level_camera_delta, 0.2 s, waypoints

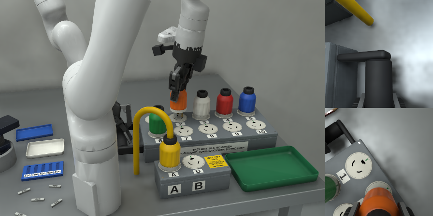R 46 409 888, -15 99 8, 43 0 90, 47. L -115 520 816, 45 86 -23, -89 42 -14, 29. Camera 557, 0 46 89, 100 0 0

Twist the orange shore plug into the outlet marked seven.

R500497501500500500491 L497506503501500501471
